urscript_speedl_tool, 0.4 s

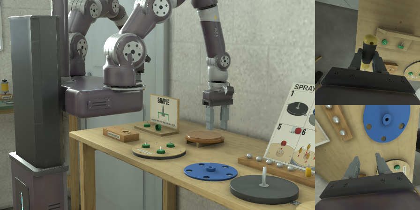R 207 320 1467, 1 100 0, -88 0 -47, 48. L -106 266 2039, 1 100 0, 59 -1 -81, 32. Base. Camera 447, 0 17 99, 100 -1 0

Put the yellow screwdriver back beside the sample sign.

speedl(in_tool([0.000, 0.000, 0.000, 0.00, 0.00, 0.00]), a=5) # right
rq_move(125) # right
speedl(in_tool([0.018, -0.030, 0.228, -0.03, -0.05, -0.03]), a=5) # left
rq_move(254) # left
set_base([0.000, 0.000, 0.000])
